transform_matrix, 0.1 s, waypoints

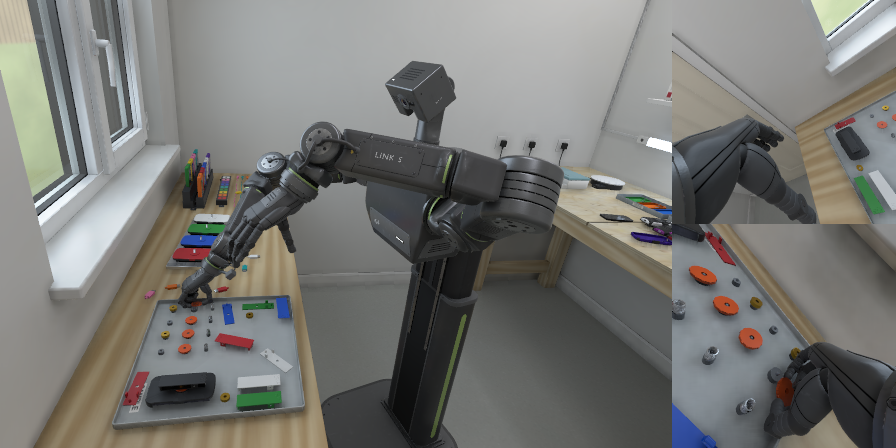R 603 -213 803, 0 0 -100, 100 0 0, 16, tips 14 18 90, 15 57 91, 6 37 62, -8 34 55, -18 33 50. L 528 212 1198, 0 0 -100, -100 0 0, 81, tips 13 10 103, 18 -89 104, 3 -90 105, -11 -90 102, -24 -88 86. Base. Camera 691 779 1525, -42 -81 -42, -90 43 8
right matrix: -0.003 1.000 -0.001 0.603 1.000 0.003 0.000 -0.213 0.000 -0.001 -1.000 0.803; gripper: 0.016; thumb: 0.014 0.018 0.090; index: 0.015 0.057 0.091; middle: 0.006 0.037 0.062; ring: -0.008 0.034 0.055; little: -0.018 0.033 0.050
left matrix: 0.001 -1.000 -0.002 0.528 -1.000 -0.001 -0.001 0.212 0.001 0.002 -1.000 1.198; gripper: 0.081; thumb: 0.013 0.010 0.103; index: 0.018 -0.089 0.104; middle: 0.003 -0.090 0.105; ring: -0.011 -0.090 0.102; little: -0.024 -0.088 0.086
base: 0.000 0.000 0.000

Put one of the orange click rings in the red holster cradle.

right matrix: -0.014 1.000 0.001 0.604 1.000 0.014 0.002 -0.213 0.002 0.001 -1.000 0.804; gripper: 0.014; thumb: 0.014 0.019 0.090; index: 0.015 0.055 0.091; middle: 0.006 0.037 0.061; ring: -0.008 0.034 0.054
left matrix: 0.001 -1.000 -0.001 0.528 -1.000 -0.001 -0.001 0.212 0.001 0.001 -1.000 1.198
